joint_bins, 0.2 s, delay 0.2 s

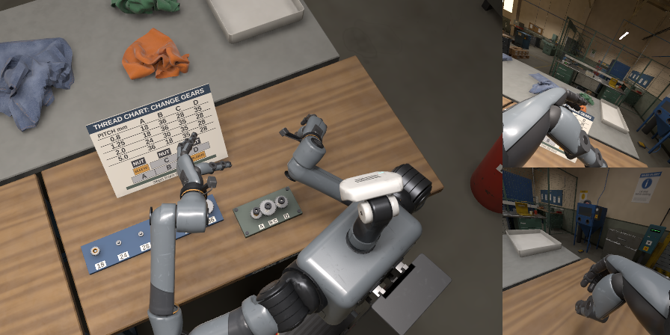R joints -2 14 -26 131 -42 -108 99, 459 -269 1106, 48 -6 -88, 13 -98 14, 26, tips 17 26 123, 25 68 125, 6 68 125, -13 40 66. L joints 23 61 5 127 -102 58 -103, 485 84 1363, 15 -88 -45, -99 -15 -4, 96, tips 17 13 122, 29 -106 123, 6 -107 125, -18 -107 121. Torso joints 798. Base. Camera -66 464 2581, 32 -31 -89, -69 -72 0

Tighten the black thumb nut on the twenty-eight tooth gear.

done
